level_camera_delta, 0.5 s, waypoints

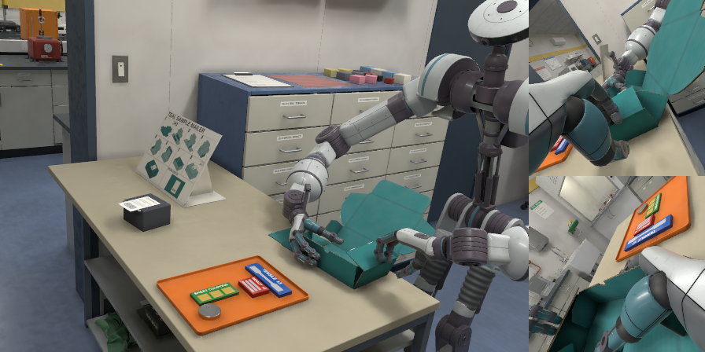R 255 713 1387, 74 20 -64, -67 14 -73, 105, tips 22 -8 153, 30 114 156, 5 120 154. L 431 680 1263, -30 90 31, 63 43 -64, 39, tips 21 -27 153, 29 -78 152, 6 -94 154. Base. Camera 759, 3 33 94, 100 -9 0

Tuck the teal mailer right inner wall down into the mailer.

R500503499499500501507t500499500i500512498m500500500 L500508499499499498507t500500500i502486503m499502502 B500500500
